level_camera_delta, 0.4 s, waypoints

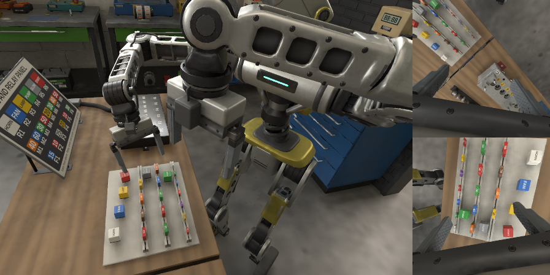R -151 498 505, 27 94 -20, -80 11 -59, 110. L 10 267 296, 0 100 0, 75 0 -66, 110. Base. Camera 634, 5 62 78, 100 -8 0

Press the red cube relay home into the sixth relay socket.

R492508496517512515500 L501499500 B500500501
